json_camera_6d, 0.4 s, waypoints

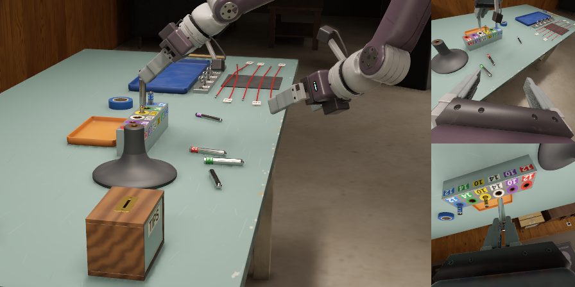R -143 -145 1472, -73 62 28, -19 22 -96, 13. L 151 -74 1306, -55 26 80, 81 -8 58, 94. Camera 1296, 2 -95 -31
{"right": {"position": [-0.143, -0.145, 1.472], "rotation": [0.658, 0.752, 0.046, -0.186, 0.221, -0.958], "gripper": 0.013}, "left": {"position": [0.151, -0.074, 1.306], "rotation": [-0.212, -0.963, 0.167, 0.809, -0.078, 0.583], "gripper": 0.094}}

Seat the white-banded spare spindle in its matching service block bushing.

{"right": {"position": [-0.151, -0.138, 1.474], "rotation": [0.645, 0.750, 0.145, -0.134, 0.299, -0.945], "gripper": 0.000}, "left": {"position": [0.151, -0.074, 1.306], "rotation": [-0.211, -0.963, 0.167, 0.809, -0.076, 0.583], "gripper": 0.094}}
